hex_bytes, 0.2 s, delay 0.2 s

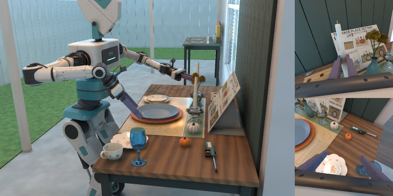R -60 481 1299, 60 79 12, 18 0 -98, 128. L 320 490 1880, 83 19 -53, -54 0 -84, 18. Base. Camera 679, -1 31 95, 100 3 0

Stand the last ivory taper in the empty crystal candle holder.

8008008008008008000007FF80A803800800800FFF800800800
